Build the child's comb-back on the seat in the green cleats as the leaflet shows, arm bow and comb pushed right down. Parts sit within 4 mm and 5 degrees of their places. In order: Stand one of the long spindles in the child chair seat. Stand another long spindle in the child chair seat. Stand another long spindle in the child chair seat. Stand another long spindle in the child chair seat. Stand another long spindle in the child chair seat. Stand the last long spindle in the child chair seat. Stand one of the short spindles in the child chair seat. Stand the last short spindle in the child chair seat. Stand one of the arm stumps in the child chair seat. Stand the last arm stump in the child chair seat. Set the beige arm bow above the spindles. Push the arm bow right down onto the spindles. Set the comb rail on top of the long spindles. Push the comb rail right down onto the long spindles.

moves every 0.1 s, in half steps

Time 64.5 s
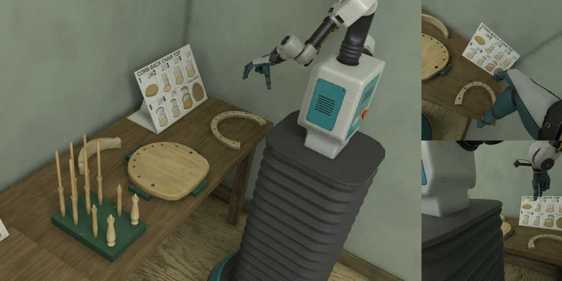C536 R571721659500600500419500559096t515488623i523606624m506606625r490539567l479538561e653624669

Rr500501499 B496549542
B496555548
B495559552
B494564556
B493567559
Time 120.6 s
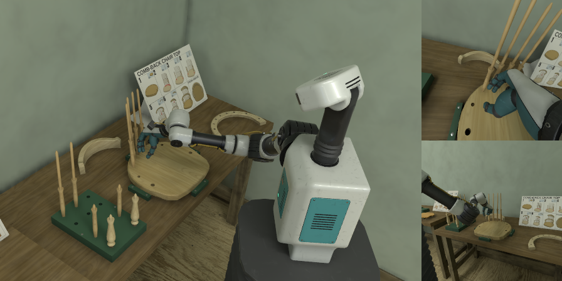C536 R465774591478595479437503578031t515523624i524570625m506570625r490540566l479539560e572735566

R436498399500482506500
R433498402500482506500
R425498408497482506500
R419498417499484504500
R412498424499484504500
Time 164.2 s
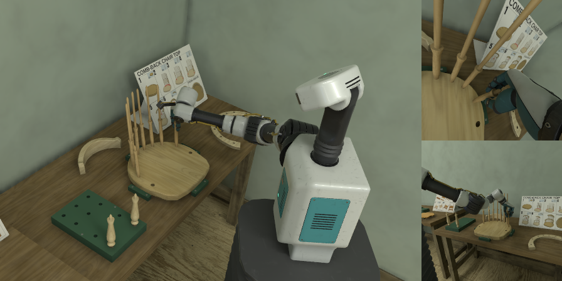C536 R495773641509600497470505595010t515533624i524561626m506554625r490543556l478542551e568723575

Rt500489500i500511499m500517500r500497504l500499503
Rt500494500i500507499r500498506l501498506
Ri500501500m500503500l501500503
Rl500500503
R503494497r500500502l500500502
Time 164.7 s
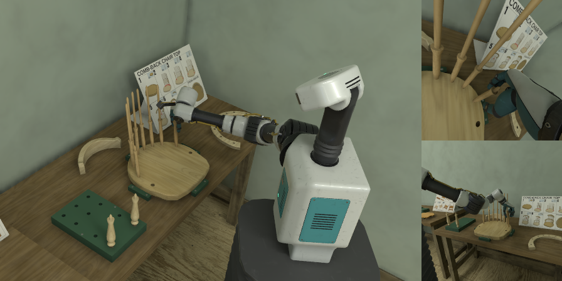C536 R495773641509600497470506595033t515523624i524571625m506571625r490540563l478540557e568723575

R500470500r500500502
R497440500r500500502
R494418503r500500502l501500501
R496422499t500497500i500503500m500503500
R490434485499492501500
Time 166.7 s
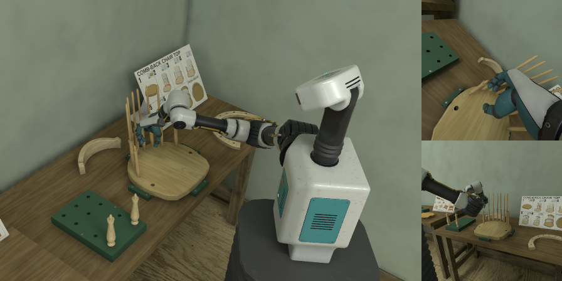C536 R470755583503600500405503532038t515520624i524573625m506573625r490540566l478539560e570727573

R490496398499460504500
R494498397497460503500
R497498394499460501500
R495496395499462501500
R495496393499462504500
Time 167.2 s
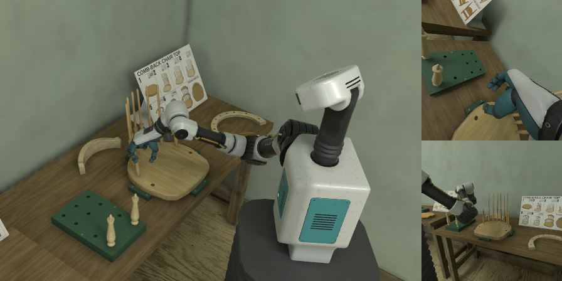C536 R468755558500600500400500497038t515520624i524573625m506573625r490540566l478539560e566738562

R495498395499462504500
R497498394499460504500
R495496395499460501500
R497496397499460501500
R497496400499462501500
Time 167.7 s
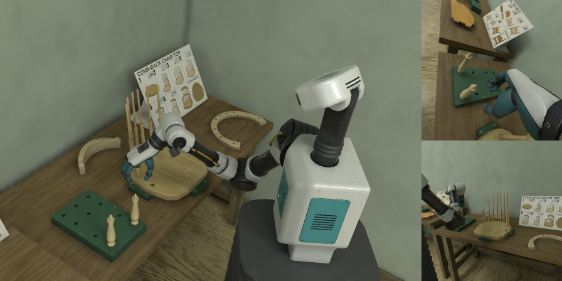C536 R467755532498600499407498464038t515520624i524573625m506573625r490540566l478539560e556750541

R499498432499474501500
R499496469
hold
hold
R501496499
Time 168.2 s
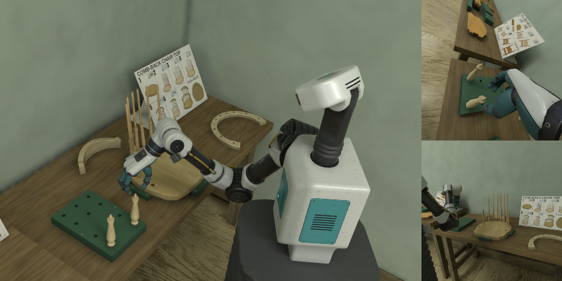C536 R467755523497600498412497453038t515520624i524573625m506573625r490540566l478539560e553752533

R501500496
R501518496
R501542499
R501554499
R501550499
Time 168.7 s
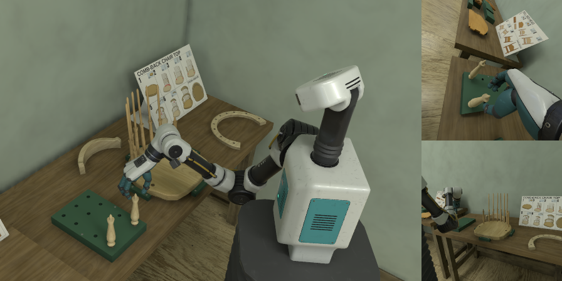C536 R466762523498600498412497453038t515520624i524573625m506573625r490540566l478539560e556754531

R500544497
R500538497t500505500i500495500m500496500
R501526499t500506500m500495500
R501510499i500495500m500495500
R501500499t500505500i500495500m500495500
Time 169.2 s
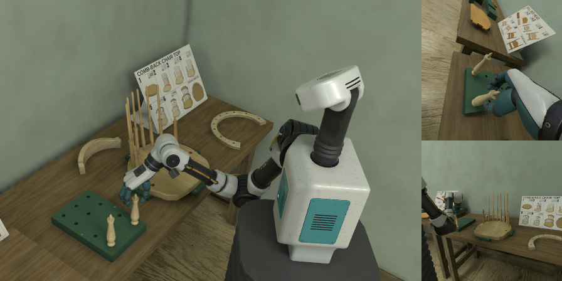C536 R466771523498600498412497453028t515525624i524568625m506569625r490540566l478539560e560755529

Rt500504500i500495500m500495500
Rt500504500i500494500m500495500
Rt500504500i500494500m500495500
Rt500504500i500494500m500495500
Rt500504500i500494500m500495500
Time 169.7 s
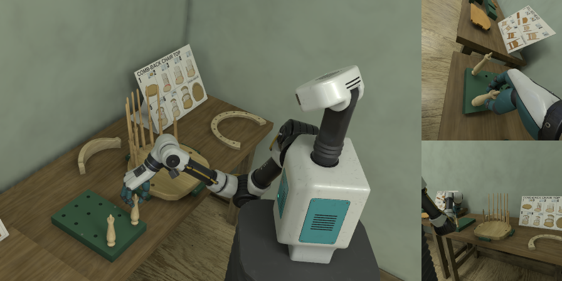C536 R466771523497600498412497453014t515531624i524560626m506561625r490540566l478539560e560755529

Rt500504500i500494500m500495500
Rt500505500i500494500m500495500
Rt500501500i499496500m500499500
Rt500507497i499497498m500497498r500500499l500500499
Rt501514495i498495497m499494497r500500497l501500497
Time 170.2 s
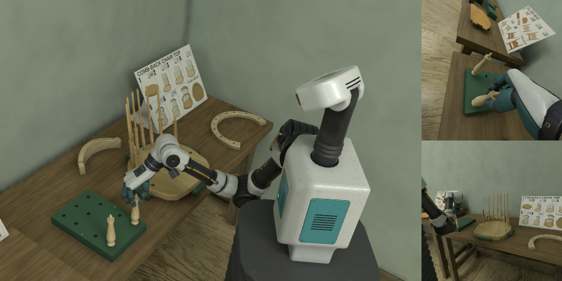C536 R466771523497600498412497453009t515533625i524554626m506558626r490540566l478539560e560755529

R501486499
R501462499i499495498r500500497l501501497
R501438501m500494497r500500497l501501497
R503422506
R505430527499502499500r500500497l500500498
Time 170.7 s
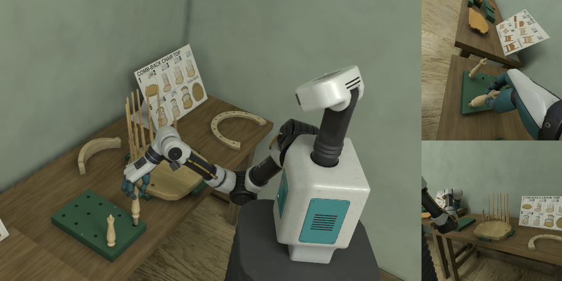C536 R466761524497600498412497453006t515535624i524554625m506558625r490540561l479540555e556753533

R510454565497506497500t501513496i498494498m500493497r500501497l500500498
R513482599497510494500t501515495m500492496l500500498
R516494616496512493500i498493498m500491496r500501498l500501498
R516496619496512493500i498493497r500501498
R516496616497510494500t500511497i499495498m500493497l500501499
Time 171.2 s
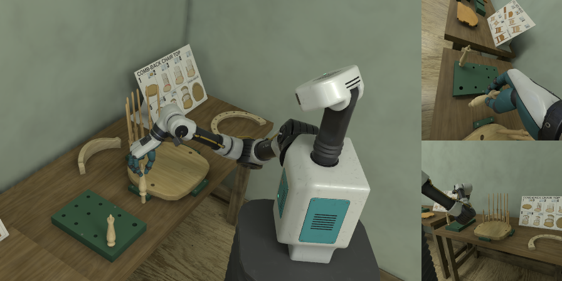C536 R469755547502600495408500460006t515535624i524554625m506558625r490541557l478541552e564736563

R513496616497510494500r500501499l500501499
R515496617497512494500r500501499
R513500604497510494500t501512496
R511510583499508496500t501514495i498495498m499492496r499501499
R508514555
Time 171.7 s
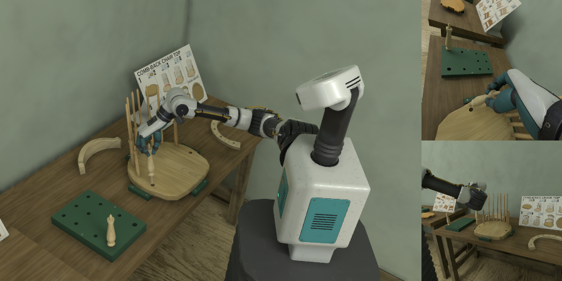C536 R473756574506599492405503468006t515535624i524554625m506558625r490542556l478542551e571717579

R503508525
Ri499494498
hold
R501498496500502500500
hold
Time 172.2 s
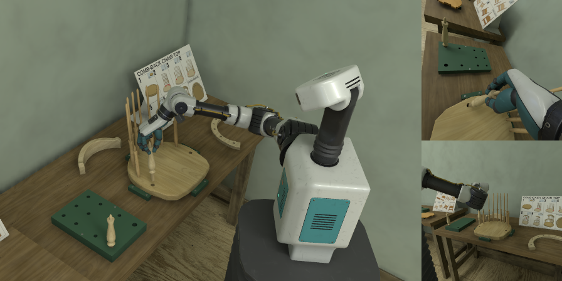C536 R473758578506599492405503469006t515535624i524554625m506558625r490543556l478542551e571716579

hold
R501506496
R501516493
R501520493
R501516496
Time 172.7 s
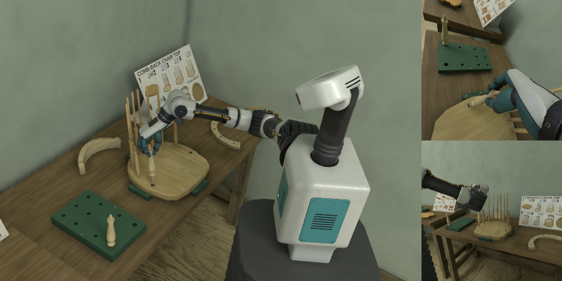C536 R473761577506599492405503470006t515535624i524554625m506558625r490543556l478542551e572718578

R503518497
R503520497
R503514497
hold
hold
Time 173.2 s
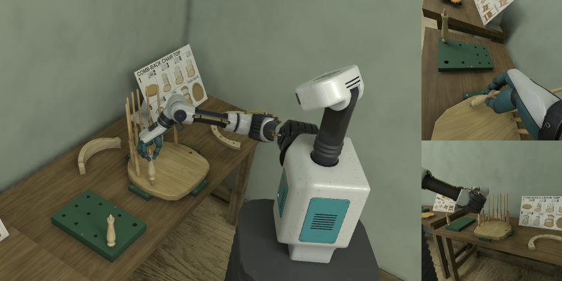C536 R473765577506599492405503470006t515535624i524554625m506558625r490543556l478542551e572721577

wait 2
R510514493
R517528488t500510497i499496498m500493497
R515526490t500503499i500499499m500498499
R508510494t500499500i500501500m500501500
Rt500497500i500504500m500503500
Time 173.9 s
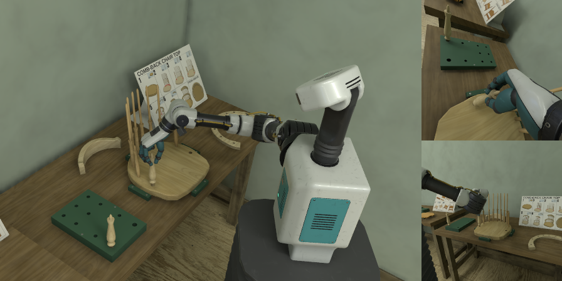C536 R475769576506600492405503470007t515535624i524555625m506560626r490543556l478542551e574721577

Rt500495500i500505500m500504500
Rt500484500i500518500m500514499r500499504l501498502
Rt500488500m500514499l501498506
Rm500509500r500498507l500499504
Rm500502500l500499503
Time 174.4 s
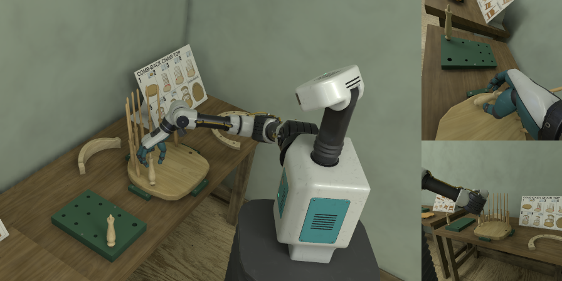C536 R476770575506599492405503470038t515521624i524572625m506575625r490541561l478540555e575722577

Rm500499500r500501503l500500502
Rr500500502
Rr500500502l501500502
R499478499
R497448500r500500502l501500502
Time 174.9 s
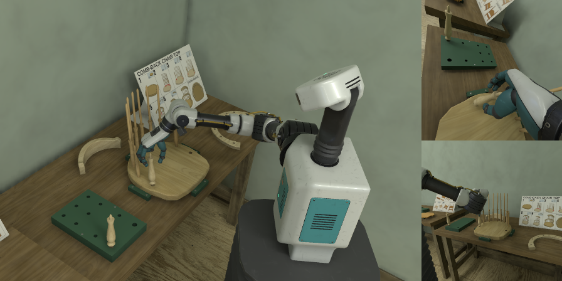C536 R476768576506599492405503470038t515520624i524573625m506574625r490541565l479539558e575721577

R494426500
R494424497500498500500l500500501
R488440472500496500500
R479464435501492501500
R470486402501488504500
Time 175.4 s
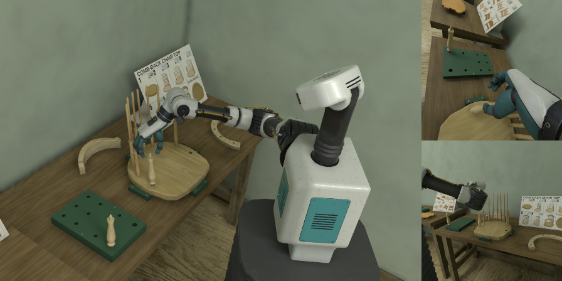C536 R472754568506600492406503466038t515520624i524573625m506574625r490541566l478539560e571717579

R465494389501486504500
R465498386501486504500
R467498387503486506500
R468498383503484506500
R467498385503484503500
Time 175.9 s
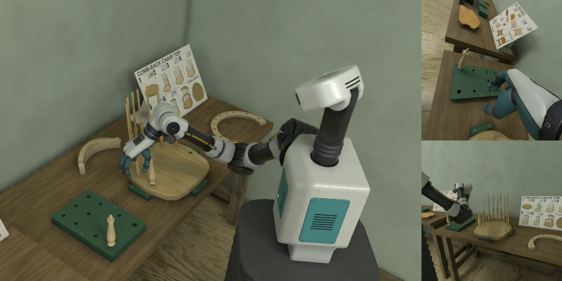C536 R463754540502600495411500454038t515520624i524573625m506574625r490541566l478539560e555741555

R468496386503486503500
R468496386501486504500
R468498386503486506500
R468498386503486506500
R468498383501486504500
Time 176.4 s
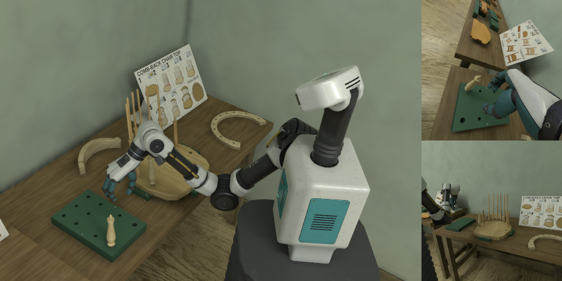C536 R455755512499600497417498444038t515520624i524573625m506574625r490541566l478539560e540749520

R468496386501486504500
R477496414501488504500
R491496458
hold
hold
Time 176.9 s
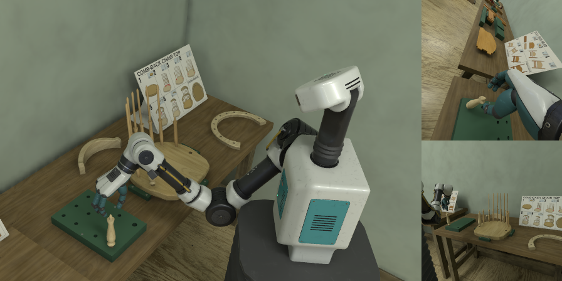C536 R451755498497600497421496438038t515520624i524573625m506574625r490541566l478539560e535747501

hold
R500502497
R499522496
R500544497
R501554499
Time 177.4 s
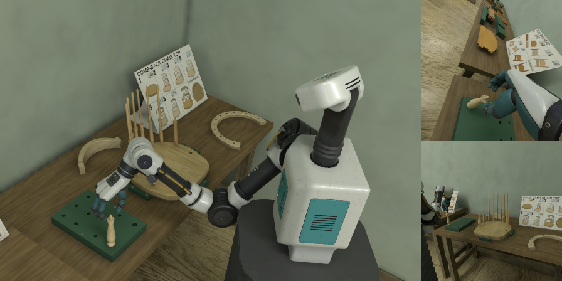C536 R450761498498600497421496439038t515520624i524573625m506574625r490541566l478539560e537748502

R501550499
R501544499
R501538499t500504500i500496500m500496500
R501522499
R501510499t500504500i500496500m500496500
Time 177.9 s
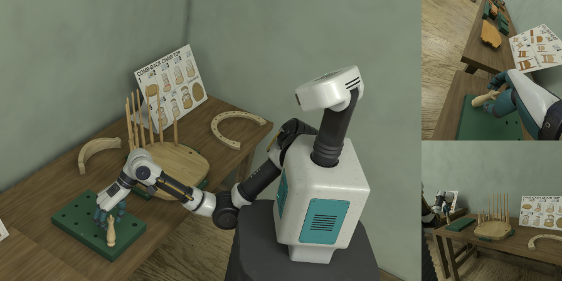C536 R450770498498600497421496439032t515523624i524570625m506570625r490541566l478539560e541751502

Rt500503500i500496500m500496500
Rt500503500i500496500m500496500
Rt500503500i500496500m500496500
R503496497t500503500i500496500m500496500
Rt500503500i500496500m500496500
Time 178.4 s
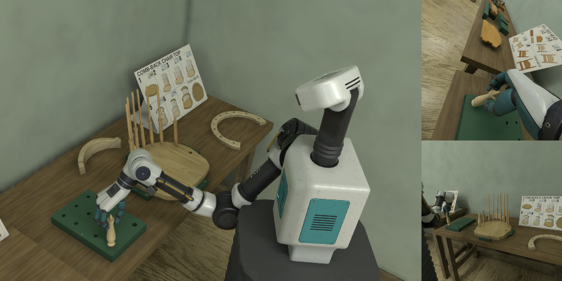C536 R450771498497600497421496439022t515528624i524564625m506564625r490541566l478539560e541751502

Rt500503500i499496500m500496500
Rt500498500i499496500m500496500
Ri500496500m500496500
Ri500496500m500496500
Ri500496500m500496500
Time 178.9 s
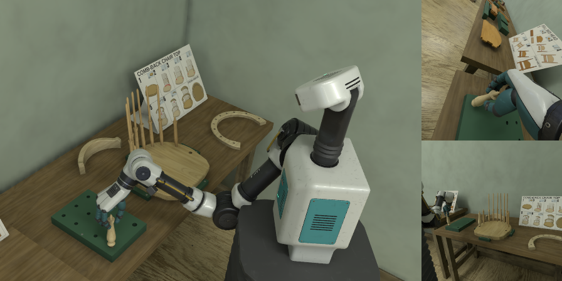C536 R450771498497600497421496439017t515526624i524558625m506558625r490541566l478539560e541751502

Ri500495500m500496500
R501496499i500495500m500496500
R501476499i500495500m500496500
R501452499i500496500m500495500
R501424501500502500500t500506499i499498499m500499499r500500499
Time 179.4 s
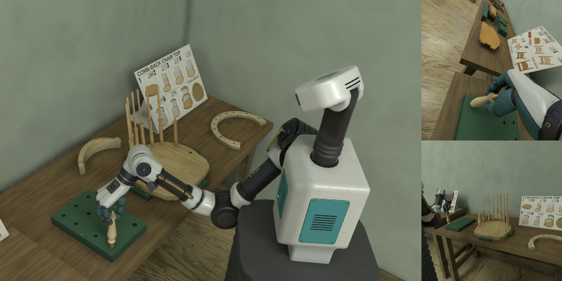C536 R450765498497600497421496439012t515525624i524552626m506552626r490541566l478539560e540750502

R503410506t501513498i499497498m500497498r500500497l501500498
R499400524501510499500t501520495i498495497m500495496
R497400547501520499500t501517495i498493497m500493496r500500497l501500497
R497400564501526499500t501516496i498491497m499490496r500500497
R498400568501526499500t500511498i499493498m499492497l501500497
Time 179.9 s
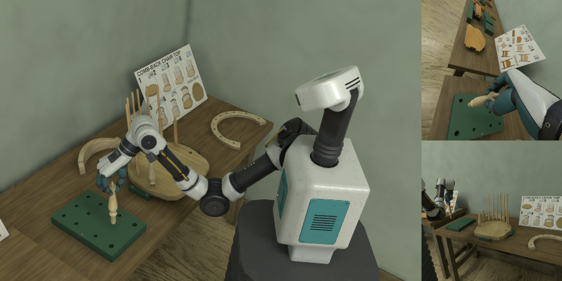C536 R449741508498600498413497450008t516530624i524552625m506554625r490541562l479539556e530744508

R498404568501526499500t500510498r500500497
R500406566501528499500t500511497l500500498
R505420569501530499500i498495498r500501497l500500498
R511436569503532497500
R517452572503534497500r500501497l500501498
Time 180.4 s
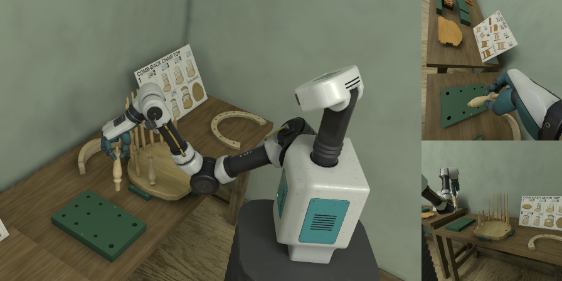C536 R450722526499600500403499474008t516529624i523551625m506553625r490541558l479539553e523735522

R523462572501536499500
R527476573501538499500
R530486573503538497500i499496498r500501499l500501499
R534492574503540497500
R534494574503540497500
